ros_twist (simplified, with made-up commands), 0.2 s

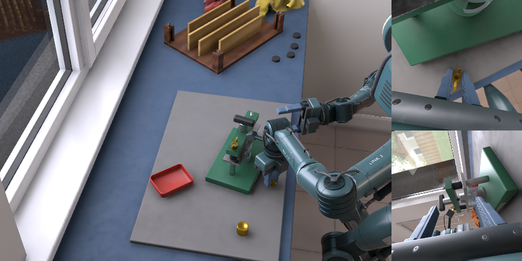R 412 26 126, 91 42 0, 0 -1 -100, 74. L 412 191 37, -1 -1 -100, -69 -72 1, 18. Base. Camera 429 1337 1305, 13 -71 -69, -98 -19 1

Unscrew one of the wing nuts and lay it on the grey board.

right_twist: {linear: {x: 0.000, y: 0.000, z: 0.000}, angular: {x: 0.00, y: 0.00, z: 0.00}}
right_gripper: {position: 0.074}
left_twist: {linear: {x: 0.001, y: 0.000, z: -0.030}, angular: {x: 0.00, y: 0.00, z: 0.00}}
left_gripper: {position: 0.000}
cmd_vel: {linear: {x: 0.000, y: 0.000}, angular: {z: 0.00}}
